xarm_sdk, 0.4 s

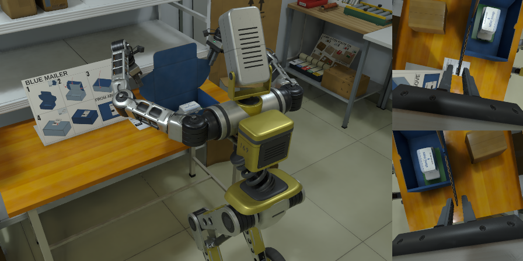R 602 -201 968, 7 38 -92, 99 4 9, 19. L 584 194 967, 10 -37 -92, -100 -5 -9, 21. Base. Camera -879 776 1792, 70 -42 -57, -52 -86 0
right.set_servo_cartesian([602.2, -201.2, 968.1, 174.3, -22.0, 94.5])
right.set_gripper_position(146)
left.set_servo_cartesian([584.3, 194.1, 967.3, -174.6, -21.9, -89.4])
left.set_gripper_position(166)
base.move(0.0, 0.0, 0.0)

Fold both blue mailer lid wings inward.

right.set_servo_cartesian([601.9, -201.2, 968.2, 174.5, -21.9, 94.5])
right.set_gripper_position(111)
left.set_servo_cartesian([584.3, 194.0, 967.2, -174.6, -22.0, -89.4])
left.set_gripper_position(119)
base.move(0.1, 0.0, 0.0)
